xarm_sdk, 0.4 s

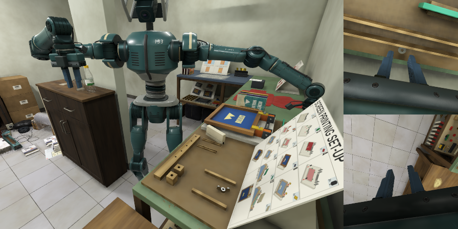R 367 -254 293, 1 0 -100, -1 100 0, 29. L 256 781 45, 6 9 -99, -87 49 -1, 31. Base. Camera 967 202 450, -90 -9 -42, -9 100 -1
right.set_servo_cartesian([367.0, -254.0, 293.2, 179.8, 0.6, -179.7])
right.set_gripper_position(227)
left.set_servo_cartesian([255.5, 781.3, 45.2, -179.6, 6.3, -119.3])
left.set_gripper_position(237)
base.move(0.0, 0.0, 0.0)

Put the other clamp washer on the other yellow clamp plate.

right.set_servo_cartesian([367.3, -253.8, 293.2, 179.8, 0.6, -179.7])
left.set_servo_cartesian([254.3, 783.6, 21.4, -179.7, 6.4, -119.3])
